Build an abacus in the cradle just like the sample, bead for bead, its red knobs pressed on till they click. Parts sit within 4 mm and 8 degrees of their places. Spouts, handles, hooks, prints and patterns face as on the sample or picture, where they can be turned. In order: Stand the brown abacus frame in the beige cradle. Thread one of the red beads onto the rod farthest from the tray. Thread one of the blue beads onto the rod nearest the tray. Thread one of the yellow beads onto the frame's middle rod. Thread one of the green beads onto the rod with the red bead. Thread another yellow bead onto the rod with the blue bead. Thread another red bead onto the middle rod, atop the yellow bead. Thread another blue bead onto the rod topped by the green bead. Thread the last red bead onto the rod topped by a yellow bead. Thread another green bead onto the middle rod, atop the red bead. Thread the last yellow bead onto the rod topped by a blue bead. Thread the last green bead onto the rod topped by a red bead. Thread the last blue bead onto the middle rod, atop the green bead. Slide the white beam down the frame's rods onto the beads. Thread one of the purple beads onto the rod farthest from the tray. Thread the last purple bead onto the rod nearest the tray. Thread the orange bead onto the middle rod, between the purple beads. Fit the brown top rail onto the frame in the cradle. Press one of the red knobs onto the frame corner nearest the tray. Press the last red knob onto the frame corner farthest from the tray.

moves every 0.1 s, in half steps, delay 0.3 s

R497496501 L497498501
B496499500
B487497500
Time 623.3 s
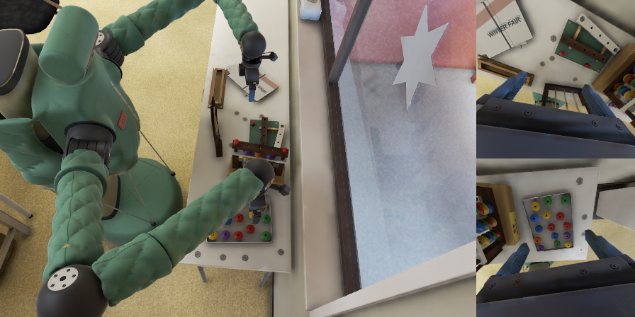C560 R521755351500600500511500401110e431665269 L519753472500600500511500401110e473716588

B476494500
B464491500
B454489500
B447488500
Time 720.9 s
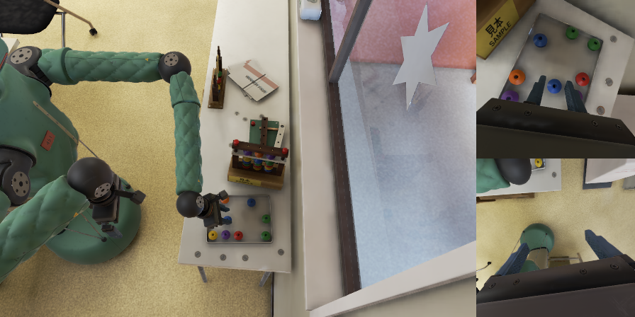C560 R430715326500600500511500401110e339667239 L501796355556582511519501402038e448724470

hold
hold
hold
L498496504
hold
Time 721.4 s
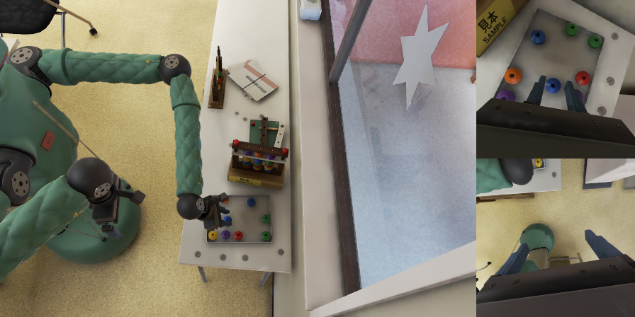C560 R429715326500600500511500401110e339668239 L501799354556582511518500402038e448725470

L498496504
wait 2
L499504502498500499504
L499514502
L498520504
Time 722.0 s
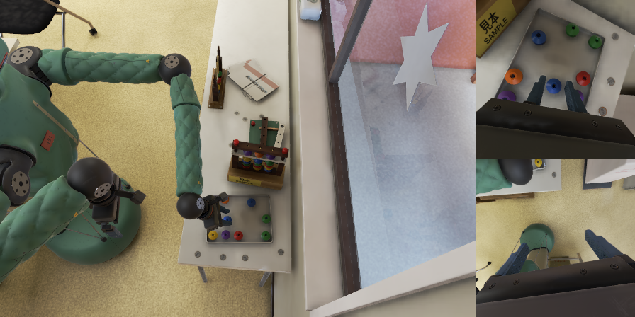C560 R430715326500600500511500401110e339668239 L501799354556582511518500402038e448725470

L498522504
L497518501
L497510501
hold
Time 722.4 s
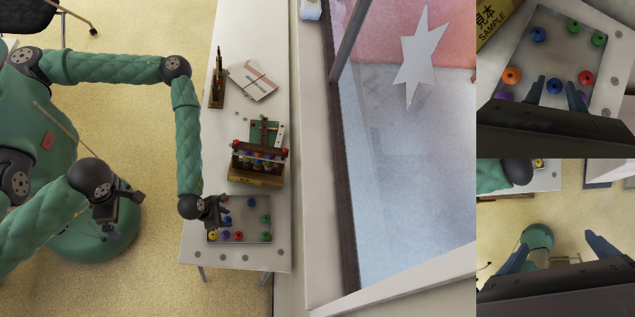C560 R430715326500600500511500401110e339668239 L502803355556582510518500402042e448727470

hold
hold
hold
L497496501501500498460
L497496501501500498460
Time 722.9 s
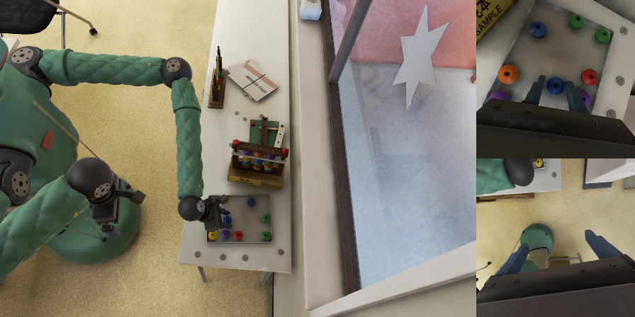C560 R430715326500600500511500401110e339668239 L502805355556582510518500402042e448729470

L497496501500500500460
L499496502500500500490
L499494502500500500490
L497484501500500500490e499494488
L498472504
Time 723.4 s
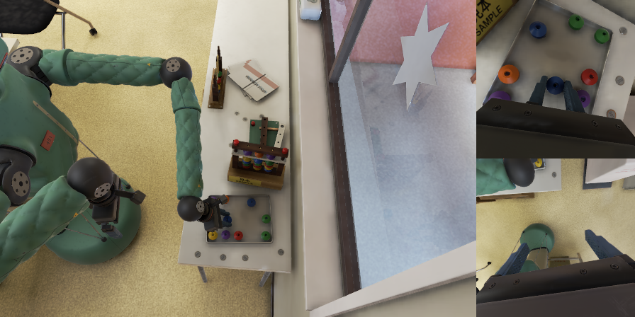C560 R430715326500600500511500401110e339668239 L501805355557582510518500402033e448729470

L496454513
L494442530
L489440562e498468553
L482444589e495464582
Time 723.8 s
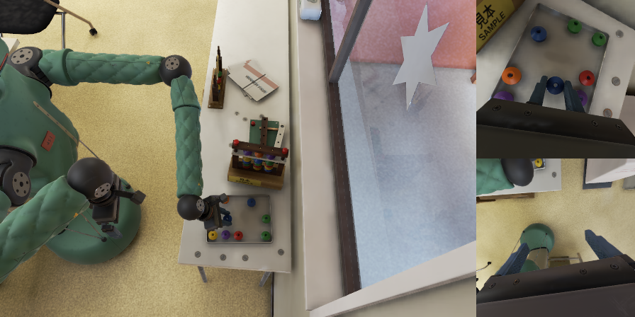C560 R430715326500600500511500401110e339668239 L501801355557582511518500402033e448727470

L481448609e490470600
L479456617e485476606
L479456623e479476610
L477458623e473478612
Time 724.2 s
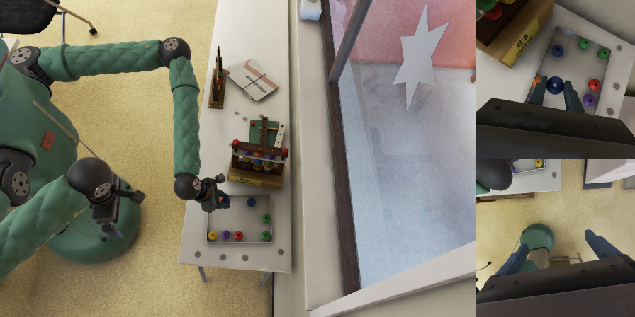C560 R430715326500600500511500401110e340668239 L499789370557581510518500402033e447718484

L478458621e468480609
L479458623e461480610
L478460625e454484609
L479458623e449486606
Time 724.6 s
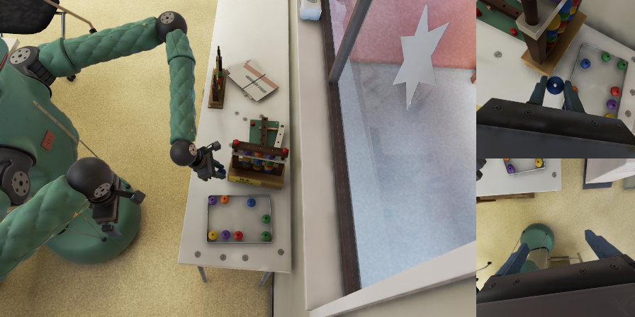C560 R430715326500600500511500401110e339668238 L494780396557582510518500402033e442712510

L479458623e443486606
L479462622e437490603
L483462623e431494602
L482464625e426500599
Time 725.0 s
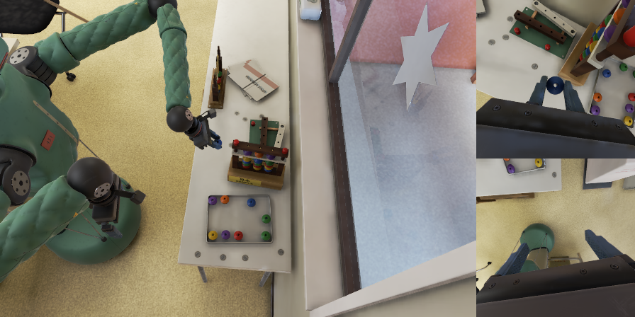C560 R430715326500600500511500401110e339668238 L490771423557582510518500402033e431707536

L485464624e421502595
L485468624e418504589
L488470626e414510587
L490472627e411512580
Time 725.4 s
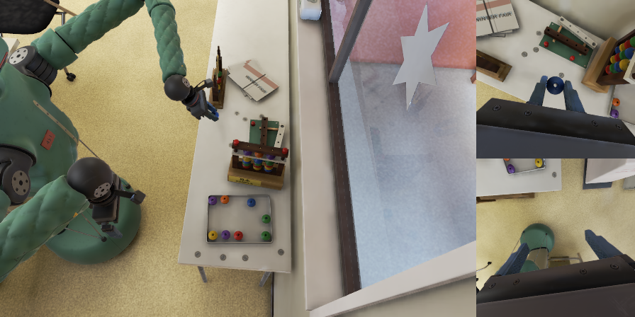C560 R429715326500600500511500401110e339669238 L486763450557582510518500402033e415704560

L491476625e412518572
L493478626e411522567
L498480629e411522561
L500486630e416526552
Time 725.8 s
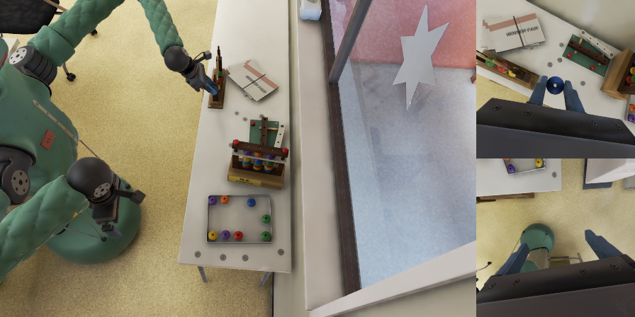C560 R429715326500600500511500401110e339669238 L484758478557582510518500402033e394705581

L502490626e422526544
L505494623e428526538
L508502605
L507510589
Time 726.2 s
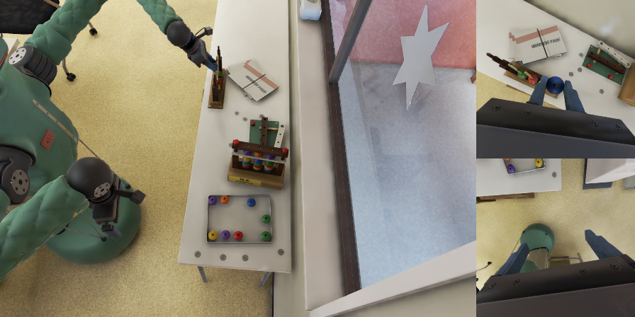C560 R429715326500600500511500401110e339669238 L484754506557582510518500402033e373710595

L505520561
L502528537
L500526518
L499518506
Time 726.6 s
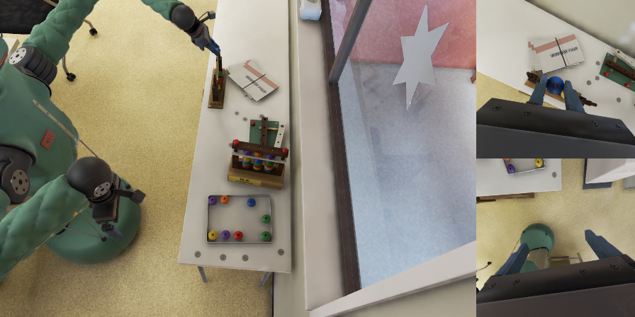C560 R429715327500600500511500401110e340669238 L486756528557582510518500402033e358716602

L498506499
hold
hold
hold
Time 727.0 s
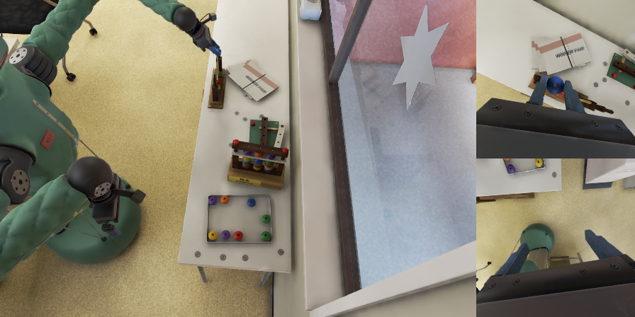C560 R430715327500600500511500401110e340669238 L486761532557582511518500402033e355719604

hold
hold
L499498497
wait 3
L496504498
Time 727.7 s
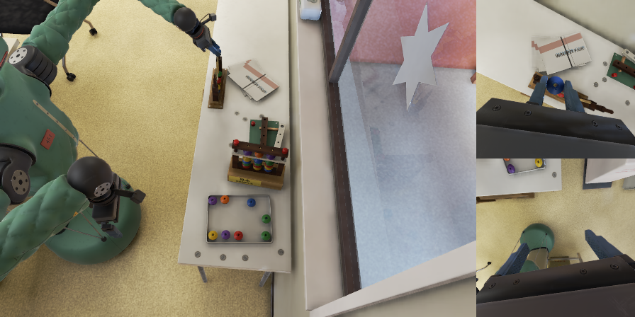C560 R430715327500600500511500401110e340669238 L486761532557582510518500402033e356719604

L496510498
L498518499e508500497
L500524500e508500497
L498542499
L497562501
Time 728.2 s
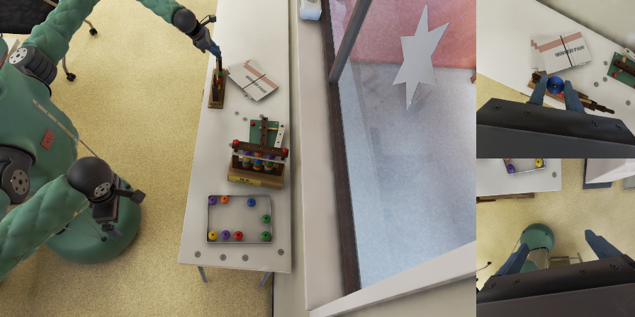C560 R429715327500600500511500401110e340669238 L486763531557582511518500402033e356720604

L497570501
L498576499
L498564499e516514495
L497552501
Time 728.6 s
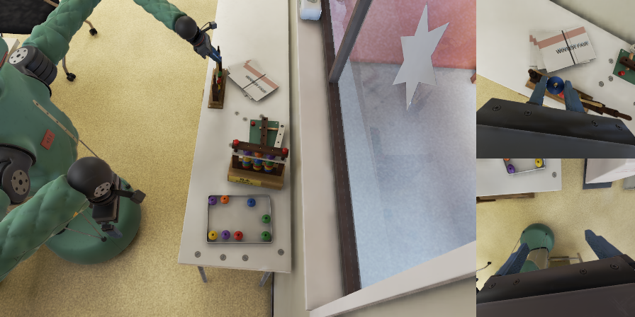C560 R430715327500600500511500401110e340669238 L486773531557582511518500402033e356722604

L498530499
L498518499
L498506499
hold
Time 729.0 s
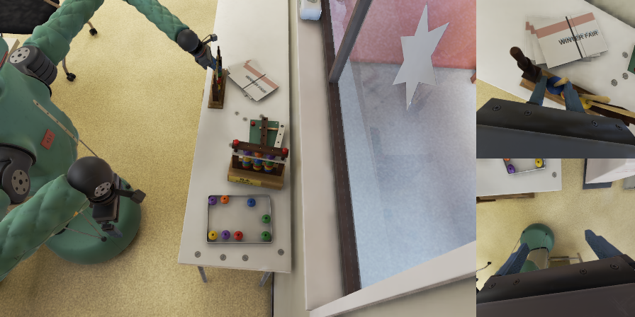C560 R430715327500600500511500401110e340669238 L486787531557582511518500402033e357726604

hold
L498498499500500500510
L498498499500500500505
hold
hold
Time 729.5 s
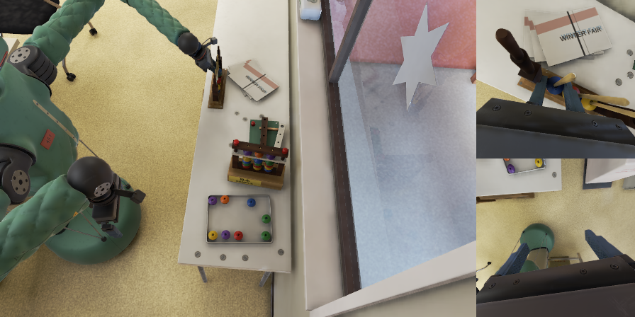C560 R430715327500600500511500401110e340669238 L486790531557582511518500402033e358727604

L497494501
L497486501
L494476499
L473472496
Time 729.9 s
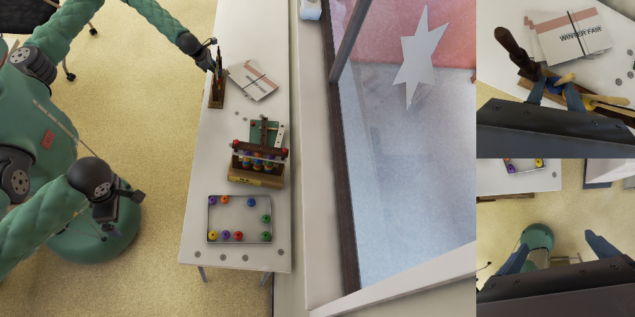C560 R430715327500600500511500401110e340669238 L486790531557582511518500402038e358727604

L452474489
L444478474
L442482455e496490500
L453490425500502500500
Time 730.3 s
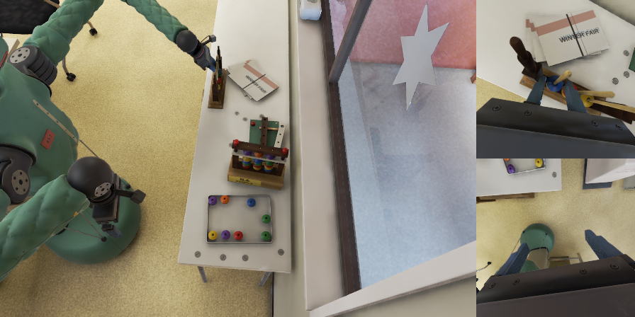C560 R430715327500600500511500401110e340669238 L484787531557582511518500402038e355726604

L463496399500506500500
L474502382499512502500
L479504371499520502500e588488463
L487502373500524500500e589484460
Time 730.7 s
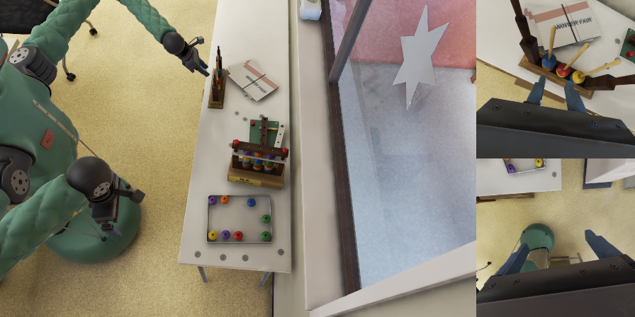C560 R429714327500600500511500401110e339669238 L472783521557582510518500402038e354725605

L490502372500528500500e593488453
L496504370500530500500e595492449
L500502375498528499500e593492444
L504504372498528499500e597494436
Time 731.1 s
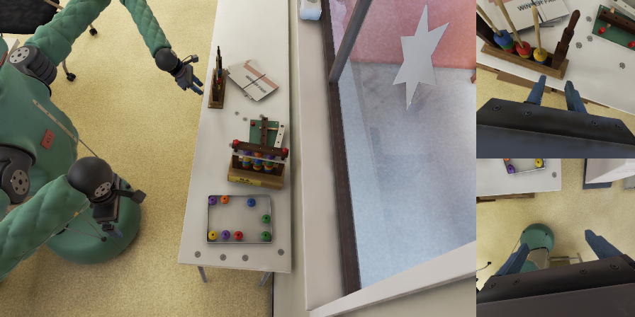C560 R430715327500600500511500401110e340669238 L468784494557582503505500400038e370723598

L509504370500530500500e598494428
L512504374500528500500e595498427
L513502375498528499500e589500420
L518502375498530499500e585498415
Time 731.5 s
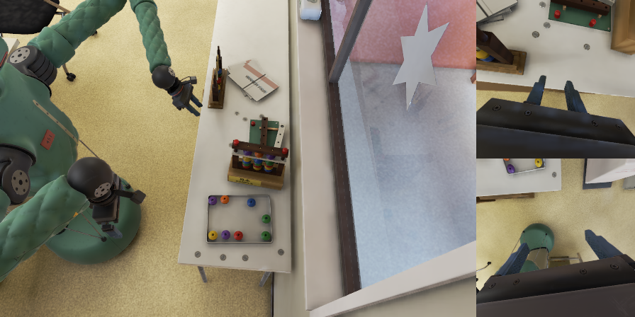C560 R430715326500600500511500401110e340669238 L468786465557582490483500401038e391720586

L520504376500530500500e581504413
L524500376500528500500e579504410
L527504379498528499500e572506406
L530504378498528499500e566510408
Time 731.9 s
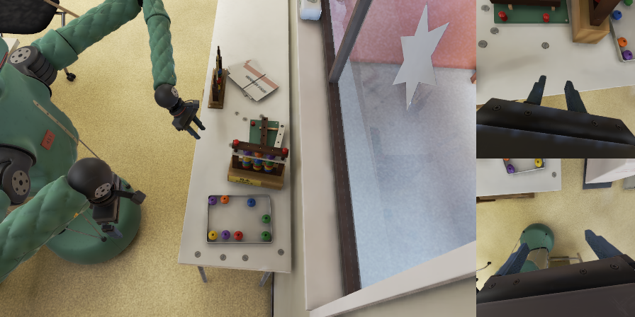C560 R430715326500600500511500401110e339669238 L472787437553582478462500408038e411719568

L532502382498528499500e560512407
L535502381498528499500e556508401
L540502379498530499500e554510393
L542502385500528500500e547514396
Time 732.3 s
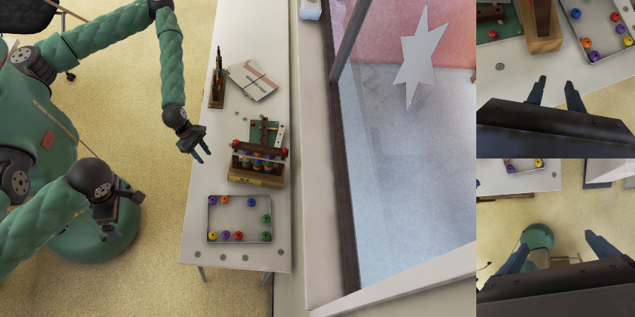C560 R430715326500600500511500401110e339668238 L478789409547582467443500418038e427719548

L547502389500528500500e542520398
L552500387498528499500e538526396
L555502389498526499500e535532390
L560502394499522497500e530530387
